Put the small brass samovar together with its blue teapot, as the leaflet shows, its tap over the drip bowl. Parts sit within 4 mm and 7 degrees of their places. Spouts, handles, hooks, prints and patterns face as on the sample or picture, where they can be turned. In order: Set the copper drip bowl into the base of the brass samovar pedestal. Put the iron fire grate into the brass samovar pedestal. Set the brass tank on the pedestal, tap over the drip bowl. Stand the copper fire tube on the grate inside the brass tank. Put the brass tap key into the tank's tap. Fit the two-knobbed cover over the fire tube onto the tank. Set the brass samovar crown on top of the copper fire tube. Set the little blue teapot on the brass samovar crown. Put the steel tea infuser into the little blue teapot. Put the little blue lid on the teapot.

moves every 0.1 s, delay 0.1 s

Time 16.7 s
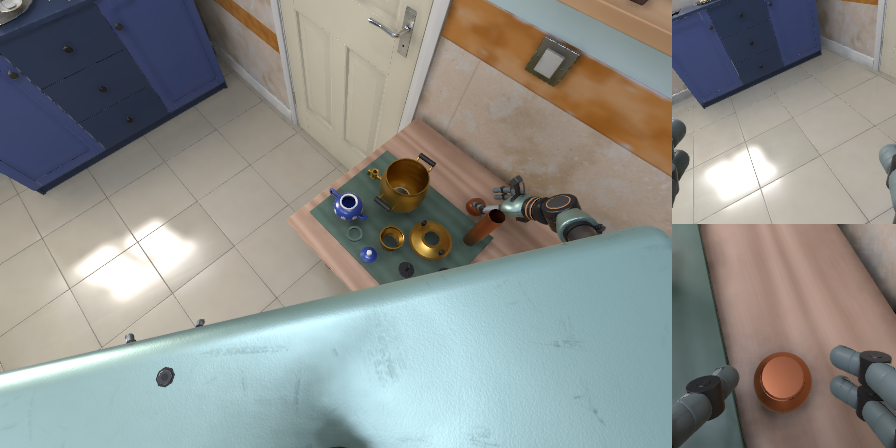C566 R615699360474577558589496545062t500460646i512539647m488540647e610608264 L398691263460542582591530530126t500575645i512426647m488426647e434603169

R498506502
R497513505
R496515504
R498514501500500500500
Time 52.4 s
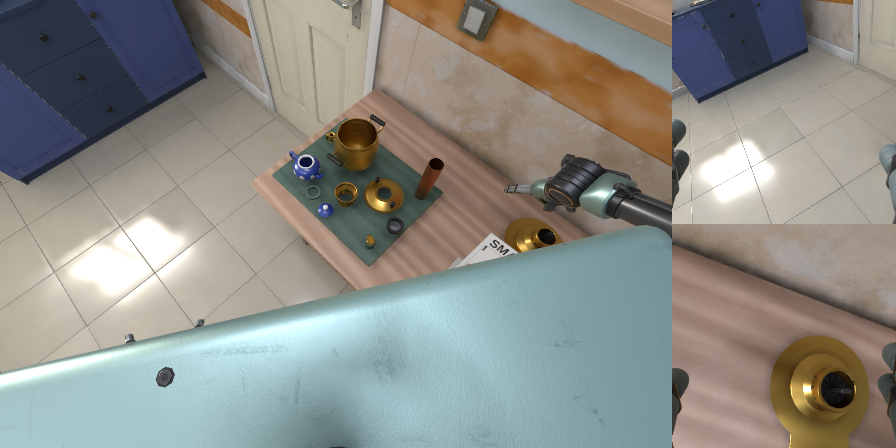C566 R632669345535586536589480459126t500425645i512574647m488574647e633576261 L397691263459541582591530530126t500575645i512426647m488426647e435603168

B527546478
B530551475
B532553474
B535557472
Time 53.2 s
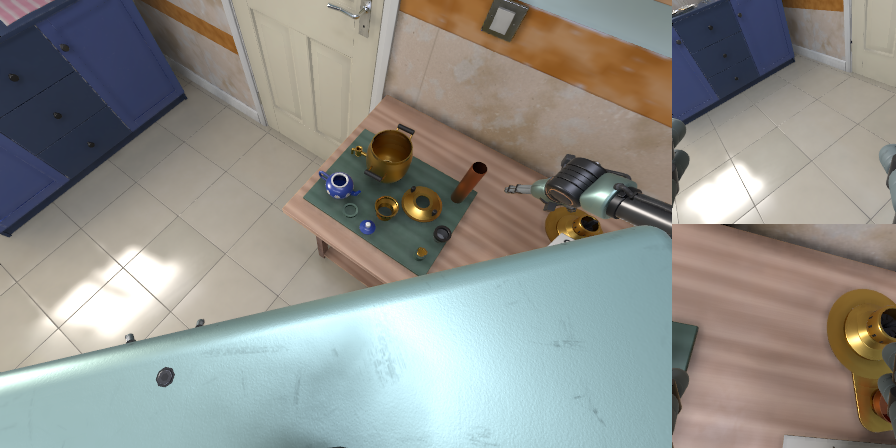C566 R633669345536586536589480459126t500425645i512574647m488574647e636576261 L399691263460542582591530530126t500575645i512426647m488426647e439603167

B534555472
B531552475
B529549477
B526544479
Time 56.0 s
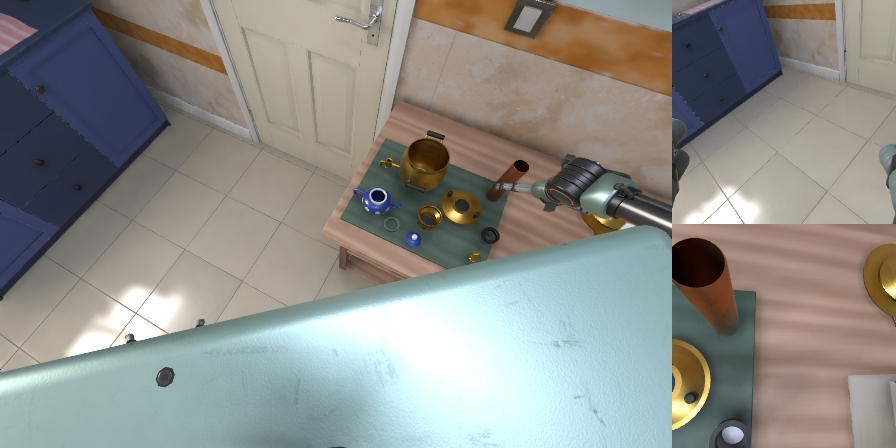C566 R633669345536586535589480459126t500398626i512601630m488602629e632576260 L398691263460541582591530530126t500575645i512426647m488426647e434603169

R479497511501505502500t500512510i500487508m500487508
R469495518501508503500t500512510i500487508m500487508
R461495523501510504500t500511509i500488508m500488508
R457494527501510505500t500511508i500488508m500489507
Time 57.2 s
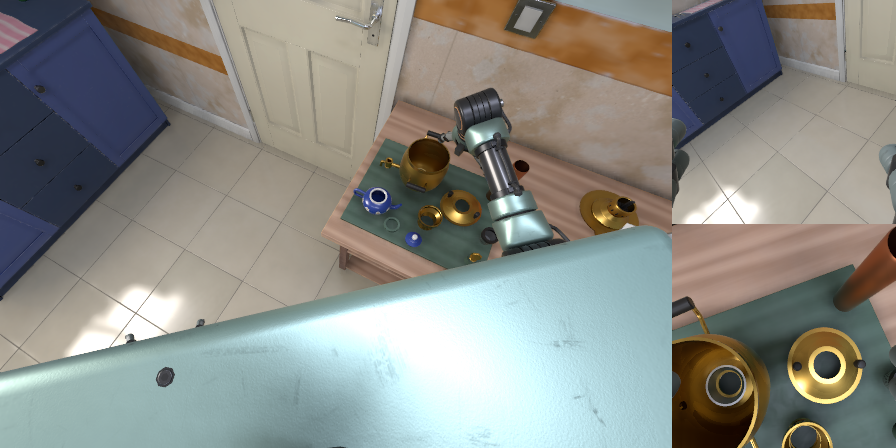C566 R585663375531592524568496427126t500420643i512578644m488580643e584618281 L399691263460542581591530530126t500575645i512426647m488426647e434603169

R461491522501508503500t500502501i500497502
R469492517501506503500t500504502i500496502m500497501
R479494511500504502500t500501500i500501500m500499501
R489497505t500499500
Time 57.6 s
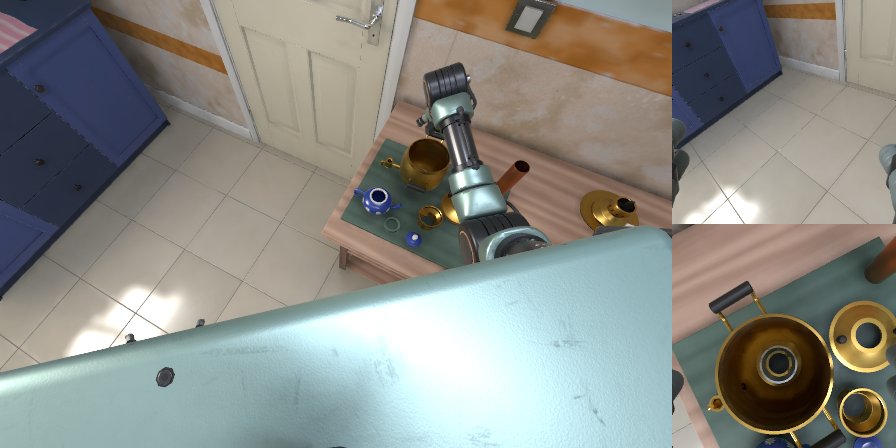C566 R569659383529593521560499420126t500423644i512575646m488578644e567617293 L399691262460542581591530530126t500575645i512426647m488426647e435603168

Ri500502499
R501499499
hold
hold
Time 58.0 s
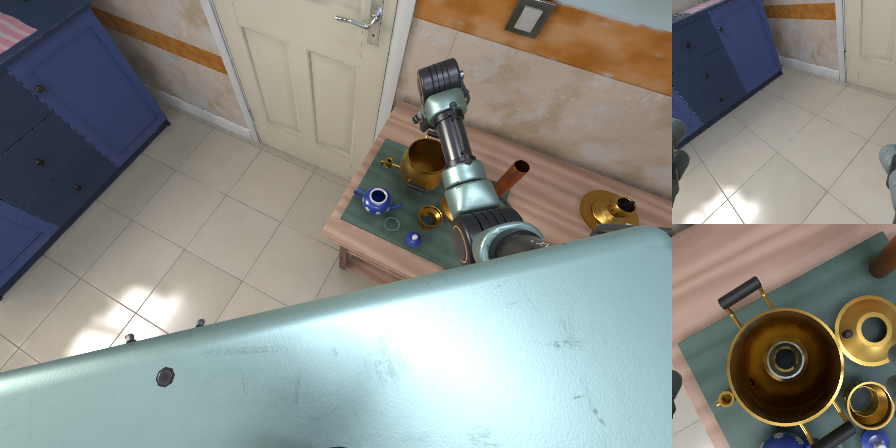C566 R567659384529593521559499419126t500421644i512577645m488578645e564616295 L399691263460542582591530530126t500575645i512426647m488426647e434603168

hold
R501499499
hold
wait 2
R501509498501501500500
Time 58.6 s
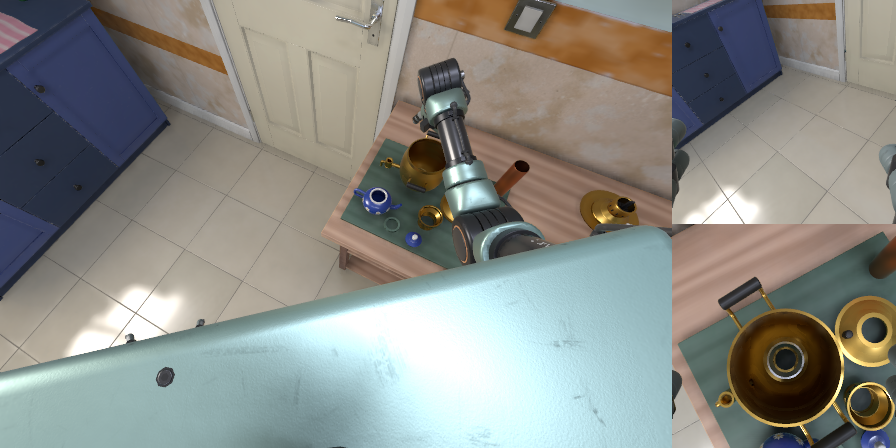C566 R567659385529593521559499420126t500421644i512577645m488578645e564616295 L399691263460542581591530530126t500575645i512426647m488426647e434603168

R501519498
R500525498
R500526499
R500523499
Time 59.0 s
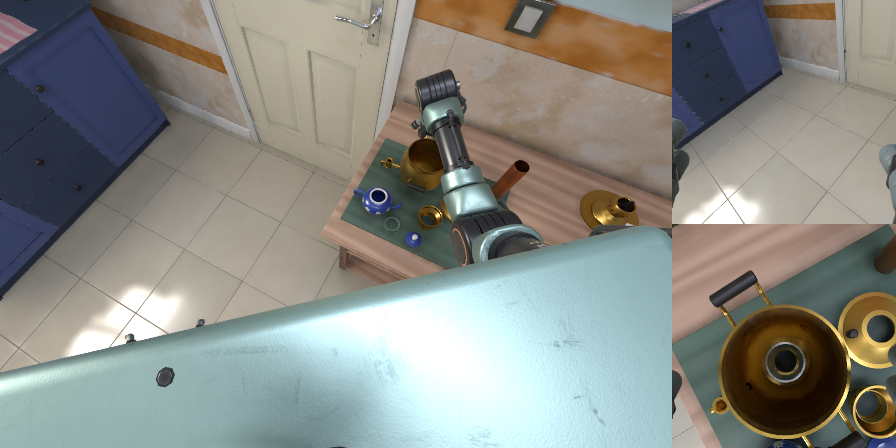C566 R568666384529593521559500419126t500421644i512577645m488578645e564617294 L399691263460542582591530530126t500575645i512426647m488426647e434603169

R500520499
R500516499
R500512499
R501506499
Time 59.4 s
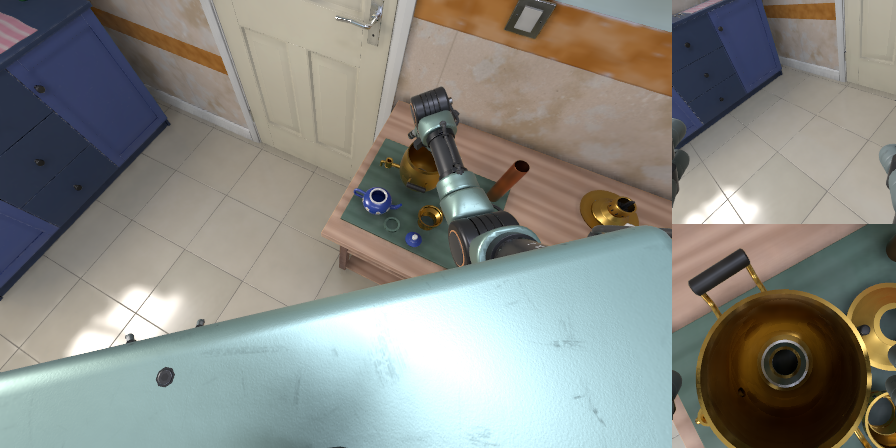C566 R568676384529593521559500419126t500421644i512577645m488578645e562617293 L399691263460542581591530530126t500575645i512426647m488426647e434603168

hold
hold
Rt500507502i500497502m500494502
Rt500508502i500496502
Ri500495502
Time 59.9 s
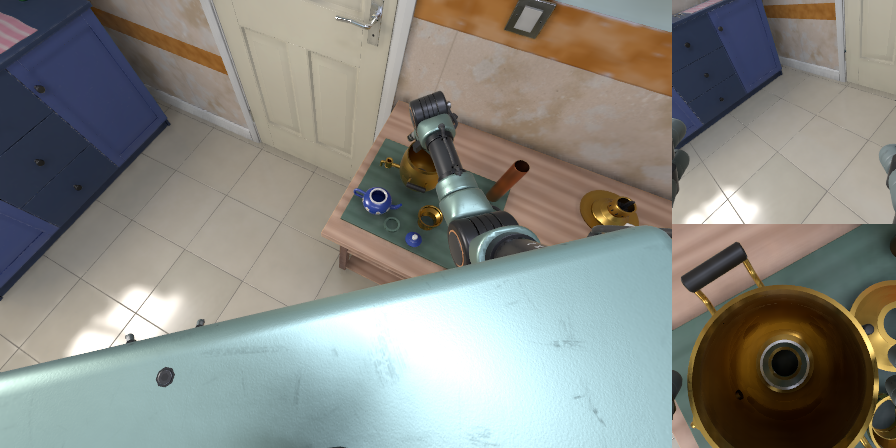C566 R568678384529593521559500419126t500422644i512577645m488577645e562617293 L399691263460542581591530530126t500575645i512426647m488426647e434603168

Rt500502501i500495501m500494501
Rt500504500i500495500m500494500
Ri500495500
Rt500501500i500496500m500496500
Rt500498500i500496500m500501500
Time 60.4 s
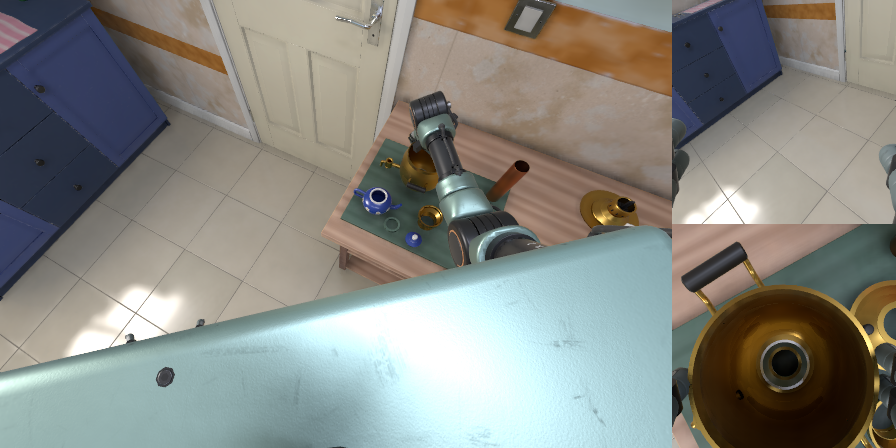C566 R568678384529593521559500419121t500430645i512568647m488568646e562617293 L399691263460542581591530530126t500575645i512426647m488426647e434603168

Ri500496500
Rt500511503i500493502m500491502
Rt500524504i500485503m500481503
Rt500533504i500476504m500474504
Rm500475503
Rt500531503i500475503m500474503
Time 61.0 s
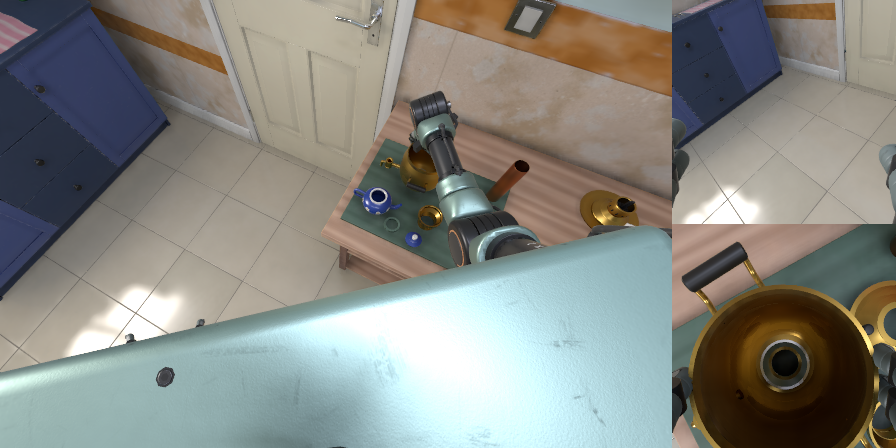C566 R568678384529593521559500419117t500432646i512565647m488567647e562617293 L399691263460542581591530530126t500575645i512426647m488426647e434603168

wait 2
R500495499
R500491499
R500486499501499501500
R501480499501497500500
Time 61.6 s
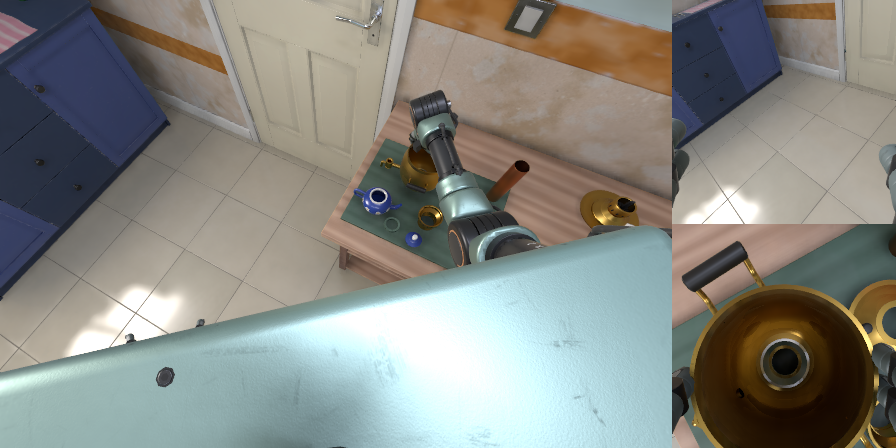C566 R568677384529593520559499419117t500432646i512565647m488566647e562617293 L399691262460542581591530530126t500575645i512426647m488426647e434603168

R501473496501492500500
R500463492501487500500
R501456487501484500500
R503454483500482500500
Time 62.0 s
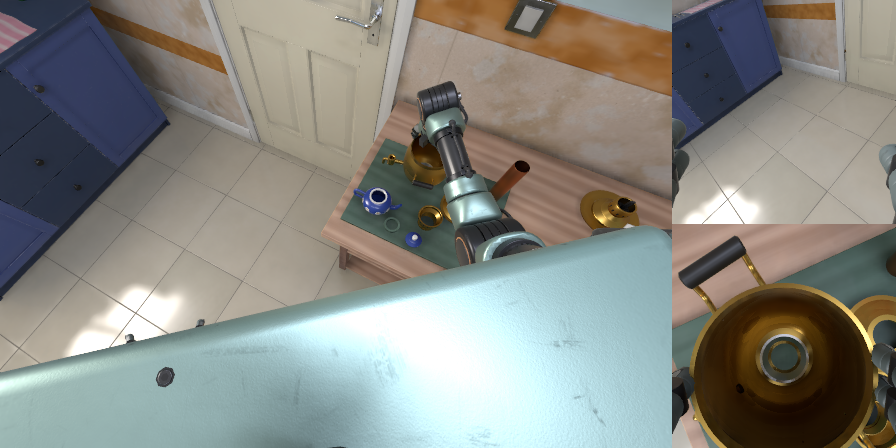C566 R568669383527593523565500424116t500432646i512565647m488565647e566619289 L399691262460542581591530530126t500575645i512426647m488426647e434603168

R503455481500482500500
R502455481500482500500
R500455481500481500500
R499455481500481501500
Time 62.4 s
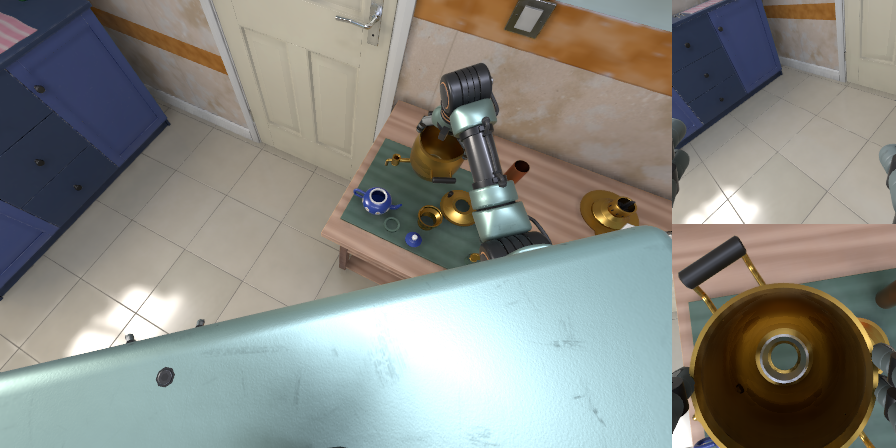C566 R569651376520593530583500445116t500432646i512565647m488565647e577619284 L398691262460542581591530530126t500575645i512426647m488426647e434603168

R498454480501481501500
R497455480501481500500
R496456479500482500500
R495456479500482501500
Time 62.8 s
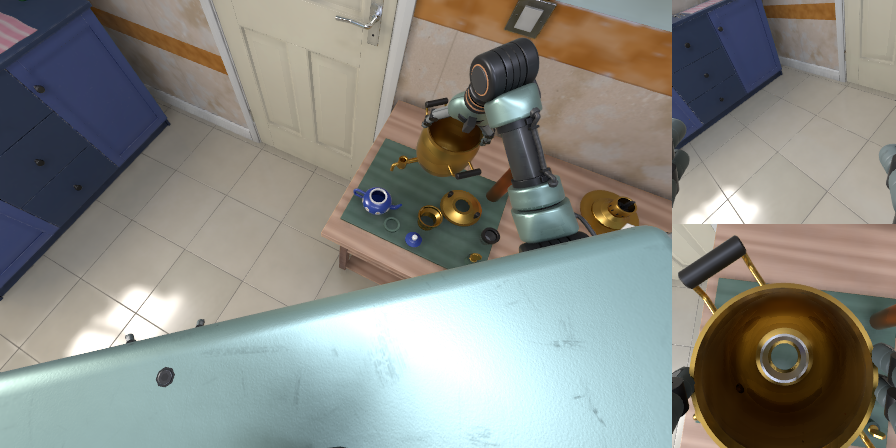C566 R568631367509593535597500474116t500432646i512565647m488566647e591614283 L398691262460542581591530530126t500575645i512426647m488426647e434603168

R494458481500482501500
R494462482500483500500
R495468484500486500500
R496478489500490501500
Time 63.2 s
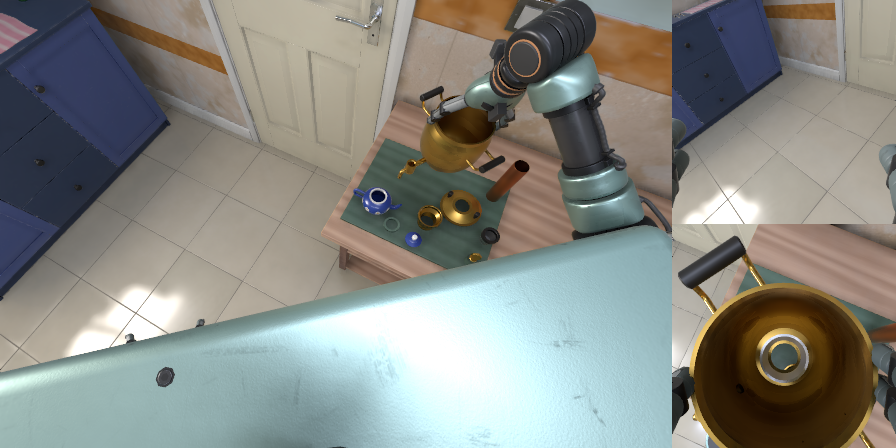C566 R566615359500593536600500501116t500432646i512565647m488566647e606603285 L398691262460542581591530530126t500575645i512426647m488426647e434603168

R497486494
R499493497
hold
hold
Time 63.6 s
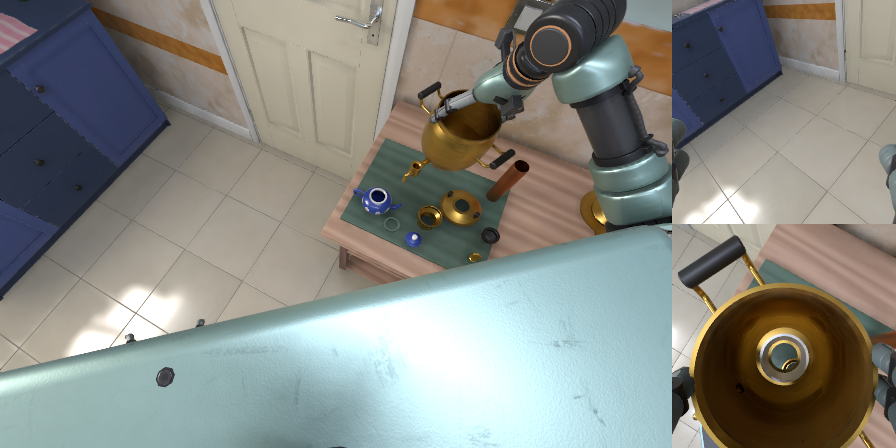C566 R565610357496593536599500510116t500432646i512565647m488565647e612597285 L398691263460542581591530530126t500575645i512426647m488426647e434603168

hold
hold
R498496497
R498495497
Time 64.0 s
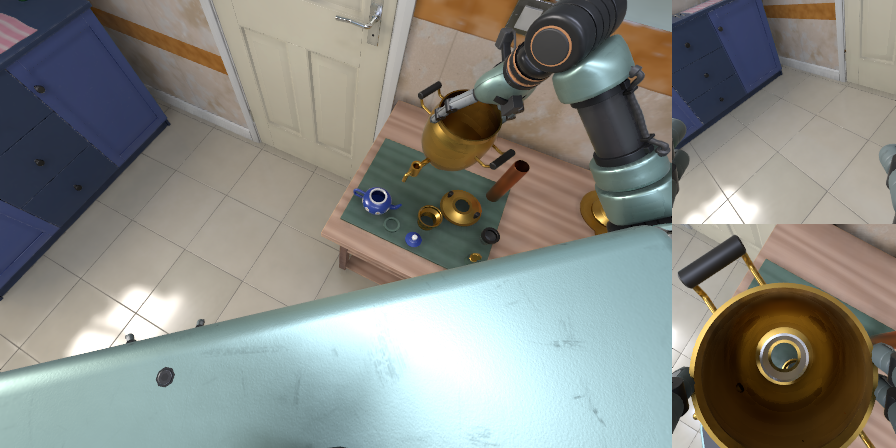C566 R565610357496593536599500510116t500432646i512565647m488565647e612597285 L398691262460542581591530530126t500575645i512426647m488426647e434603168

R498495498
hold
hold
hold
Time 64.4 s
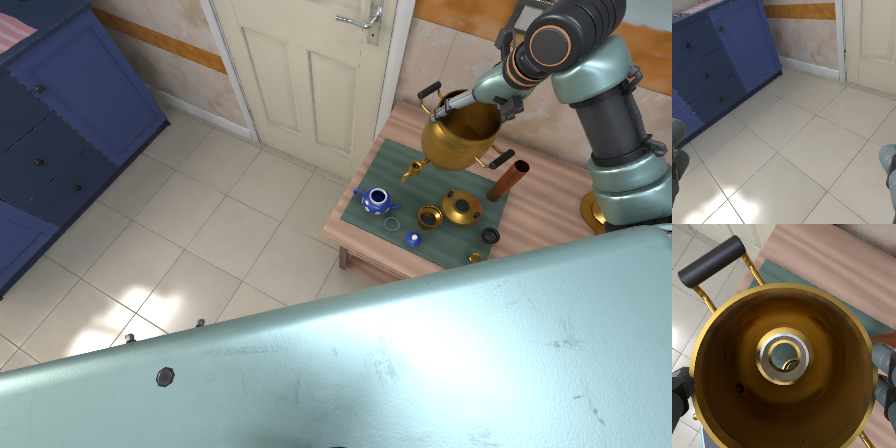C566 R565609357496593536599500510116t500432646i512565647m488565647e612597285 L398691262460542581591530530126t500575645i512426647m488426647e434603168

B499498500
B497493500
B493486500
R502496497501499501500 B489478500
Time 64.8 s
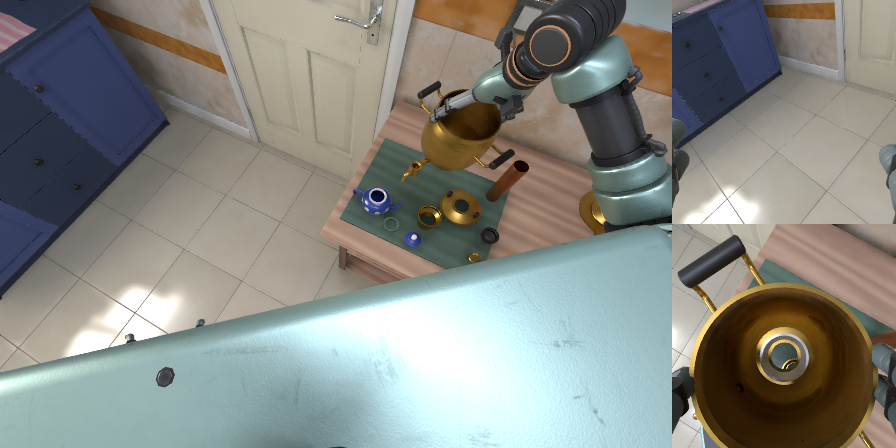C566 R565609357496593536600500510116t500432646i512565647m488565647e613597285 L399691262460542581591530530126t500575645i512426647m488426647e435603168

B486470500
R506497496 B483464500
B480458500
B477452500
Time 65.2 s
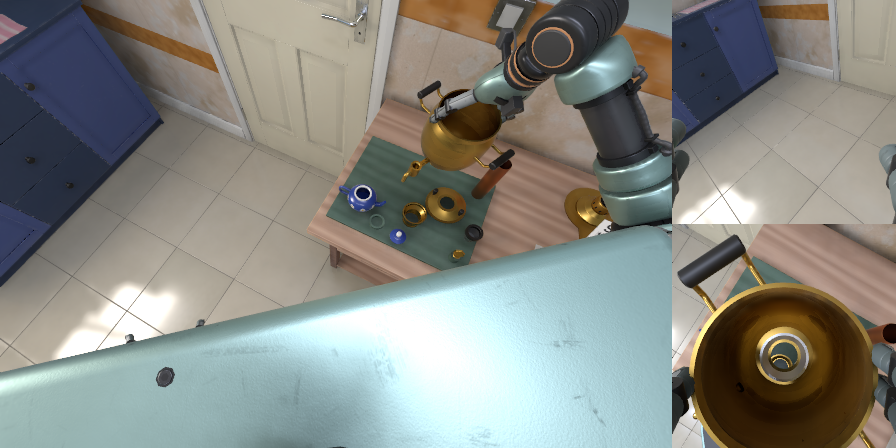C566 R565609356496593537599501511116t500432646i512565647m488565647e617596284 L399691262460542582591530530126t500575645i512426647m488426647e437603167

B476449499
R500496498500500500500 B473444499
R501496498 B472441500
B471440500
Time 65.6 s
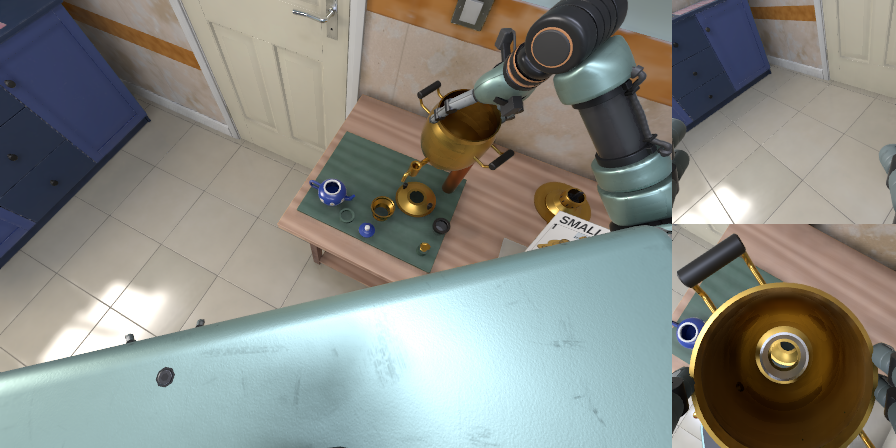C566 R565609356496593536599500511116t500432646i512565647m488565647e614596285 L399691262460542581591530530126t500575645i512426647m488426647e435603168

B471438500
B470437500
B470438500
B471439499
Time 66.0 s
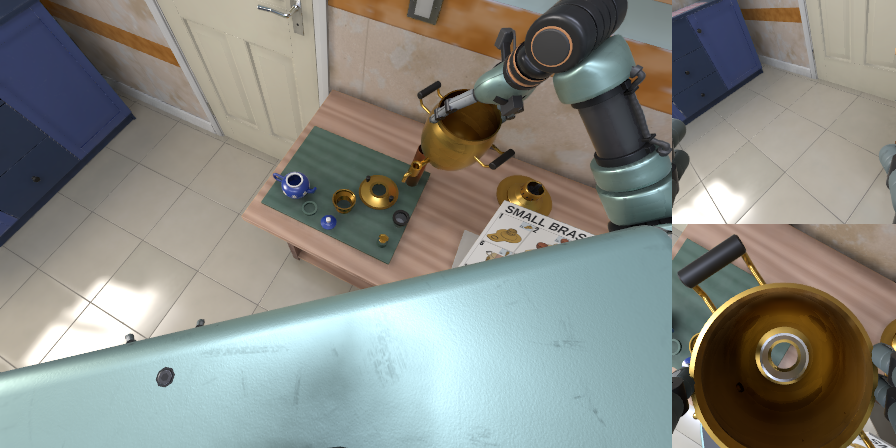C566 R565609357496593536599501511116t500432646i512565647m488565647e612597285 L398691262460542581591530530126t500575645i512426647m488426647e434603168

B472441499
B474445500
B475448500
B478455500
